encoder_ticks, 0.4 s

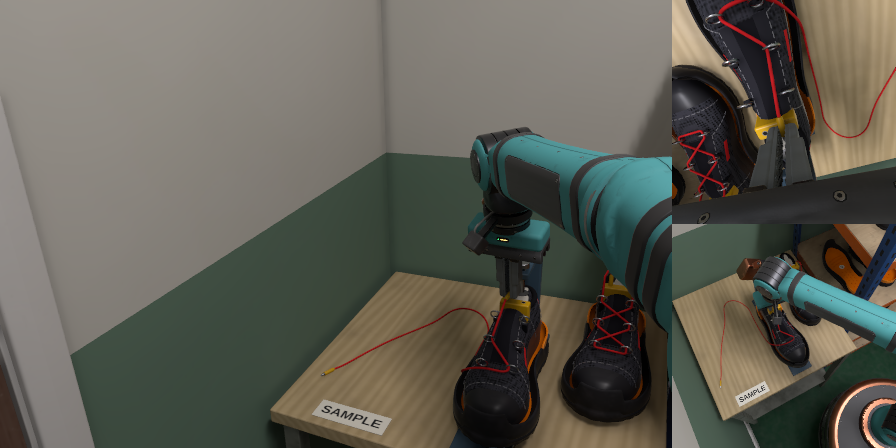R joints -39 2 96 -6 74 37, 578 390 160, 18 1 -98, -7 100 0, 5. Camera -238 77 615, 73 58 -36, 61 -79 -7
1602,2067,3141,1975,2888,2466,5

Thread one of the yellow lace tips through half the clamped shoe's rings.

1609,2078,3138,1976,2881,2462,0
